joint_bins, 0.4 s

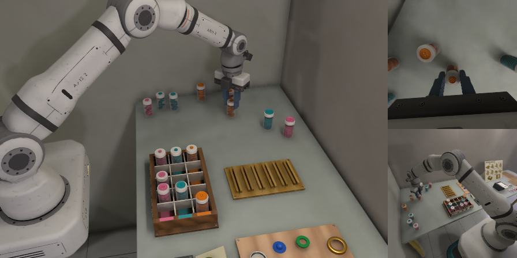R joints -28 55 69 0 56 -12, 659 314 48, 0 0 -100, 65 -76 0, 30. Torso joints 464. Base. Camera 347 -622 704, 14 78 -61, 97 -22 -5

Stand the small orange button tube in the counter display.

128 116 131 128 137 127 58 128 128 128 128
